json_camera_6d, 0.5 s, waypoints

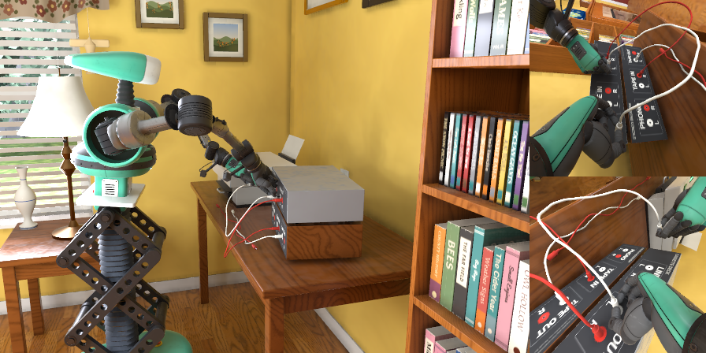R 43 74 1659, 71 70 -6, -8 17 98, 2, tips 18 34 107, 19 55 108, 7 45 62, -10 43 56, -22 42 51. L -47 34 1873, 66 64 40, -50 -4 87, 1, tips 17 -34 106, 19 -57 108, 7 -45 64, -10 -43 57, -21 -42 52. Base. Camera 1380, 0 -98 -22
{"right": {"position": [0.043, 0.074, 1.659], "rotation": [-0.697, 0.696, -0.175, -0.079, 0.168, 0.983], "gripper": 0.002, "thumb": [0.018, 0.034, 0.107], "index": [0.019, 0.055, 0.108], "middle": [0.007, 0.045, 0.062], "ring": [-0.010, 0.043, 0.056], "little": [-0.022, 0.042, 0.051]}, "left": {"position": [-0.047, 0.034, 1.873], "rotation": [-0.571, 0.768, -0.290, -0.495, -0.040, 0.868], "gripper": 0.001, "thumb": [0.017, -0.034, 0.106], "index": [0.019, -0.057, 0.108], "middle": [0.007, -0.045, 0.064], "ring": [-0.010, -0.043, 0.057], "little": [-0.021, -0.042, 0.052]}, "base": [0.000, 0.000, 0.000]}

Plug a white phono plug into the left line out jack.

{"right": {"position": [0.047, 0.074, 1.661], "rotation": [-0.696, 0.697, -0.175, -0.079, 0.168, 0.983], "gripper": 0.000, "thumb": [0.019, 0.043, 0.103], "index": [0.020, 0.047, 0.103], "middle": [0.007, 0.044, 0.064], "ring": [-0.010, 0.042, 0.056], "little": [-0.022, 0.042, 0.051]}, "left": {"position": [-0.047, 0.034, 1.873], "rotation": [-0.571, 0.768, -0.290, -0.495, -0.040, 0.868], "gripper": 0.000, "thumb": [0.018, -0.038, 0.104], "index": [0.019, -0.053, 0.106], "middle": [0.007, -0.045, 0.063], "ring": [-0.010, -0.043, 0.057], "little": [-0.021, -0.042, 0.052]}, "base": [0.000, 0.000, 0.000]}
